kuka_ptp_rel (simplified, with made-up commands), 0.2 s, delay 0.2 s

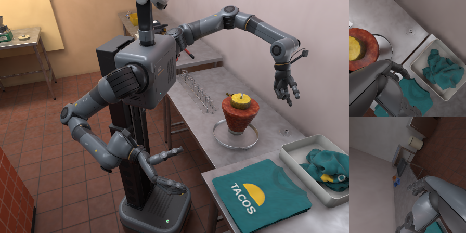R joints -56 16 39 138 -93 22 -108, 360 -426 1200, 92 39 8, 38 -82 -42, 96, tips 17 -13 122, 29 106 123, 6 107 125, -18 107 121. L joints 98 63 -97 80 -68 60 -25, 666 108 1186, 51 -66 -55, 23 -52 83, 47, tips 17 -4 124, 28 -91 125, 6 -44 75, -13 -40 67. Torso joints 774. Base. Camera 538 -882 1775, -31 73 -61, 93 37 -2

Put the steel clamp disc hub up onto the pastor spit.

R: PTP_REL {A1 -0.02, A2 0.10, A3 0.10, A4 0.12, A5 -0.28, A6 0.01, A7 0.42}
L: PTP_REL {A1 -0.77, A2 1.56, A3 -2.60, A4 -0.61, A5 -4.75, A6 -1.16, A7 -8.57}
L: GRIP(28.1)
L: SET_index({index_x -0.3, index_y 2.4, index_z 0.1})
